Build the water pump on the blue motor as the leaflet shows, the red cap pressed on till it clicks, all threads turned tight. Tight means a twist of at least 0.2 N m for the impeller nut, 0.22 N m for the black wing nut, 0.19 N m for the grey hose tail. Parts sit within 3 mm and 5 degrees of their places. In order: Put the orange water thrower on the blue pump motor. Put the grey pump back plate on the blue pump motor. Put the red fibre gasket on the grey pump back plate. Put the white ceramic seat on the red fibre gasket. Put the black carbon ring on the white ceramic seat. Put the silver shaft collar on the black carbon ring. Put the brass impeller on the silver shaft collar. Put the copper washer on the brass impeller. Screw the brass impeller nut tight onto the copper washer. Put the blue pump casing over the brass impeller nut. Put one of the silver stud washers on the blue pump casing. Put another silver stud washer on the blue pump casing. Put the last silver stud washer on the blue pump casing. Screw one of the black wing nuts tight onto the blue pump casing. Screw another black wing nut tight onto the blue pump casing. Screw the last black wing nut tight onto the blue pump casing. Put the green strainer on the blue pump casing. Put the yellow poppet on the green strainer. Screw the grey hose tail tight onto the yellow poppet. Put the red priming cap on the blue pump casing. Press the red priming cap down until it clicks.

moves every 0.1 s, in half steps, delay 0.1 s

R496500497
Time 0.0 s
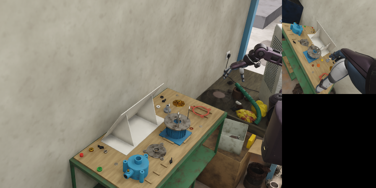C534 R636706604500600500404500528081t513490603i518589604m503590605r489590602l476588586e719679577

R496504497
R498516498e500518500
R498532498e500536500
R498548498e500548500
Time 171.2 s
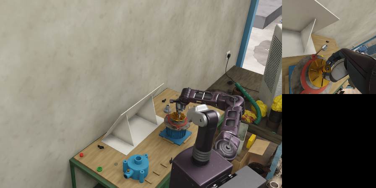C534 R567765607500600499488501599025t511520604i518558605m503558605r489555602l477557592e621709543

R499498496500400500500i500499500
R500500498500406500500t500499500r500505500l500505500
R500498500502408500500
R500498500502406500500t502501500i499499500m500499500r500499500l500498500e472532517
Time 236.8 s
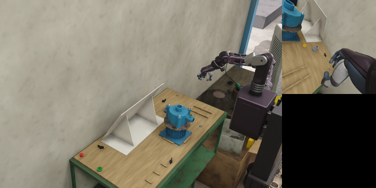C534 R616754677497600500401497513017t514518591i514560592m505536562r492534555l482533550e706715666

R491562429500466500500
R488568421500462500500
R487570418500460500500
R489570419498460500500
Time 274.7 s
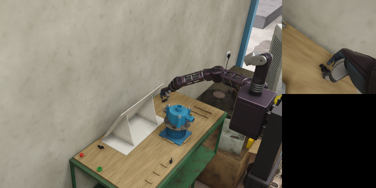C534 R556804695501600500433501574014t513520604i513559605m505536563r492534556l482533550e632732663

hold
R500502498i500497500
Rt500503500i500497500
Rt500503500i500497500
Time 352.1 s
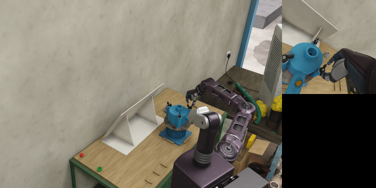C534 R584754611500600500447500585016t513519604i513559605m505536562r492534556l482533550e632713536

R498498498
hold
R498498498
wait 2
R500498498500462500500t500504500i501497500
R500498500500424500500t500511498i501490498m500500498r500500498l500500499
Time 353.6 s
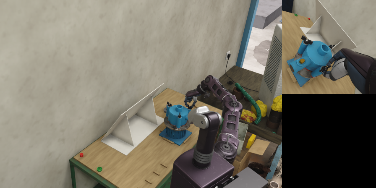C534 R584758612500600500405500531007t512526604i513554605m505537562r492534556l483533550e619716542

Rt501507498i501492498m500500499r500500499l500500499
Rt502515495i502486495m500500497r500500497l500500498
Rt502519493i503483493
Rt503519493m500500497r500500498l501500498
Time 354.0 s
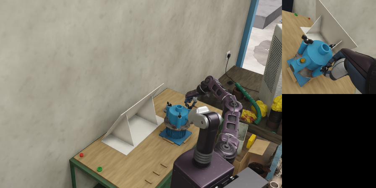C534 R584759612500600500405500531004t512527604i513551605m505537560r492534554l482533549e619716542

Rt504522491i503481492m500500497r500500498l501500498
Rt504519493i502484494r500500498
R499498496t503511497i500491497m500500497r500500498l500500498
R499498496500516500500r500500498l500500498
R499500496500542500500t504511497m500500498r500500498
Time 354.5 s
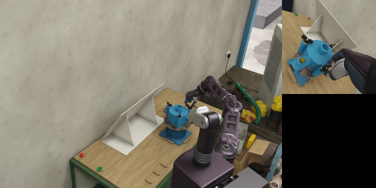C534 R584759612500600500405500532003t511528604i514551605m505537557r492534551l483533546e620716542

R501500496500564500500t504515495i501489496m500500498r500500498l500501498
R500500498500572500500t505514496i501490497m500500498r500501498
R502500500500572500500m500501498e534486480
R502500500500572500500t505512496i501491497l500501499
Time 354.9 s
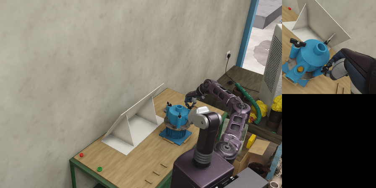C534 R584759612501600500422500563004t511527604i513551605m505537554r492534549l482534544e629715538

R502500498500572500500t505515495i501488496r499501499
R502500498500574500500t506517494i502486495
R502500498500574500500t507520492i503483493
R502500498500574500500t508522491i503481492r500501499
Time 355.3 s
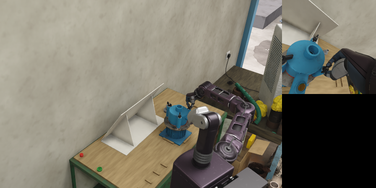C534 R583759611500600500461500592004t510528604i514551605m505538553r491535547l482535543e632713536

R502500498500574500500t509524490i502478490
R502500498500574500500t511525489i501477489e466484516
R502500498500564500500t512526488i501476488
R505498497500548498500i502477489
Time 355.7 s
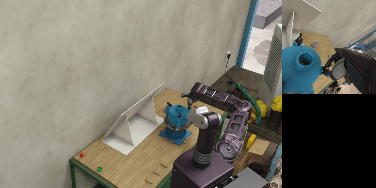C534 R583759612500600500510500599003t507529603i516550605m505538553r492536547l482535543e628711538

R505498497500534500500
R505498497500526500500t515527488
R505498497498526500500
R505498497498526498500t517527488i503477489
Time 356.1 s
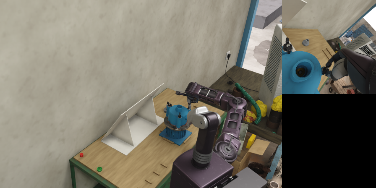C534 R583759612499600501535499594003t506529603i515550605m505538553r492536547l482535543e623710540

R501498496500496500500
Rt518528487i503477489
hold
hold
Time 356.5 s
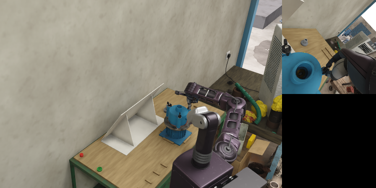C534 R583759612499600501537499593003t507528604i514550605m505538553r492536547l482535543e623710540

hold
Rt513521492i502483493
R503496496t504506499i500495499
R503494496t500499500i500501500
R503492496t501497500i500504500
R501484496t502494500i500506500
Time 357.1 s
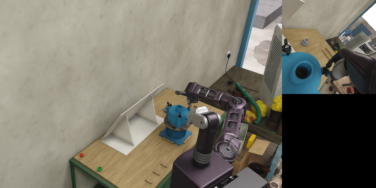C534 R583758612499600501537499593005t506527604i514551605m505538553r492536547l482535543e623710540

R501476496498500500500t504494500i499508500m500499504r500500501l500498502
R499468496t506494500i498507500m500498506r500498505l500499504
R499468496498500500500t506496501i498505500m500499506r500499504e494482501
R499480496t503499501i498502500m500500505r500498504l500500502e496484499
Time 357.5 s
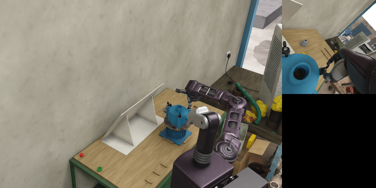C534 R584755612500600500537500593015t510520604i513559605m505536556r492535549l482533545e623709540

R498490498t501502500i500498500m500501504r500498503l500500501
Rm500500502r500499503l500500501
Rt499502500m500500501
Rr500501502l501499503
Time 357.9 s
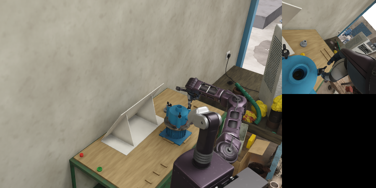C534 R584752612500600500537500593014t513520604i513559605m505536562r492533554l482533547e622707540

Rt500499500i500501500
Rt500493501i500508501l500500501
Rt500482501i499520501l500500501
Rt500474499i500526499
Rt500476497i500521497
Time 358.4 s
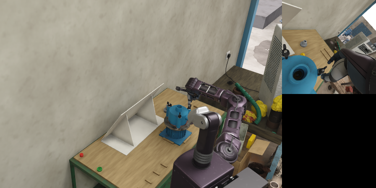C534 R584752612500600500537500593026t512513606i512568607m505536562r492534555l482533550e622707540

hold
Rt500493499
hold
hold
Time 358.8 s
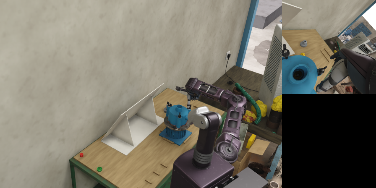C534 R583752612500600500537500593059t512489603i512587605m505536562r492534555l482532550e622707540

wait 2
R486482489500496498500t500504501i500498501
R470468478500490500500t500510500i500491497e496478497
R440464460500480500500t500514495i500488492e493470497
R417470446500472500500t500514488i500488487e489464496
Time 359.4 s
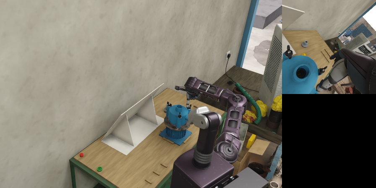C534 R581750610500600500534500594053t513494604i512582605m505536562r492534555l482532550e622705540

R404480437500468500500t500511487i501490489e482468499
R400482434500468500500t501508493i501494496
R400484434500468500500t500503499i501497499l500500499
R400484434500466500500t500501499i500498499e469480504
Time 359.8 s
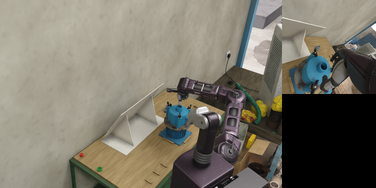C534 R563745599501600500514500599029t513510592i513567592m505536562r492534555l482532550e618698540

R400484434500466500500t500505498i500495498e459466500
R400484434500466500500t500511497i501490497m500500498r500500498l500501498e453462499
R400482434500468502500t500502499i500499500m500500501r500500501l500500501e451470501
R400484434500468502500t500498500i499504501r500500501e449478503
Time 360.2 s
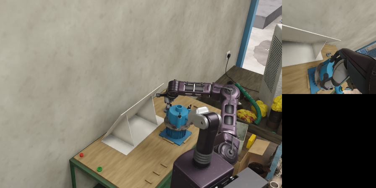C534 R543742586501600501491499600020t513516590i514561590m505536561r492534555l482533549e610692540

R400484434502466502500i499505501r500500501e445482502
R400484434502466500500e441482499
R399484432500466500500e435484498
R399484432500466502500e434486496
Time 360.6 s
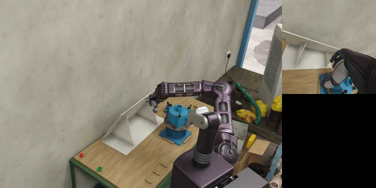C534 R524739573500600502469499595023t513515590i513564591m505536563r492534556l482532550e598688540

R398484434500466502500
R402486437502466502500
R400494434502466502500
R404510435500468502500
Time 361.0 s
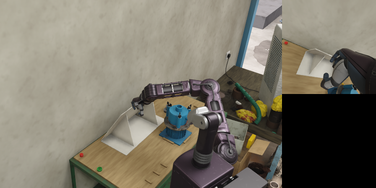C534 R503736560500600502447498585023t513514590i513564591m505536563r492534556l482532551e584686539

R415540443500472500500
R428570452502476500500
R440590460502480502500
R446598463500482502500
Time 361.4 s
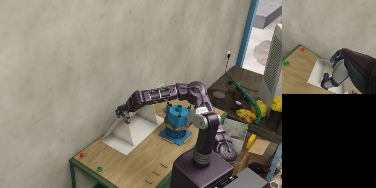C534 R486743549499600502431498573023t513514590i513564591m505536563r492534556l482532551e570690538

R448602464500482502500
R448602462500482500500e445556492
R448602462500482500500
R450600464500484502500
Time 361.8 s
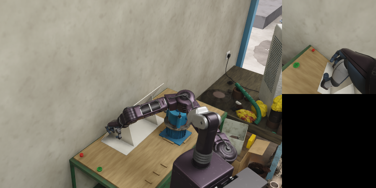C534 R475763542499600502423498563023t513514590i513564591m505536563r492534556l482532551e559702538

R449600466500484502500
R451598466502484502500e446568474
R457586470502484500500
R462572473502488500500
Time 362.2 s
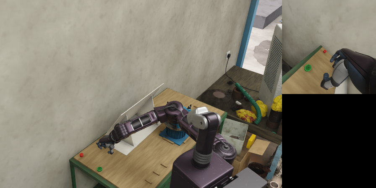C534 R465784536498600501416498554023t513514590i513564591m505536563r492534556l482532551e548716534

R472556478500490502500
R481540484500492502500
R489522492
hold
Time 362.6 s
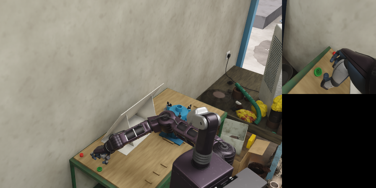C534 R459796531498600501412498547023t513514590i513564591m505536563r492534556l482532551e542725529

hold
hold
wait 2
R503498496
hold
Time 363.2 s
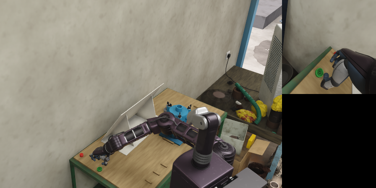C534 R458797531497600501412497547023t513514590i513564591m505536563r492534556l482532551e541727528

hold
hold
R502522498
R505544497
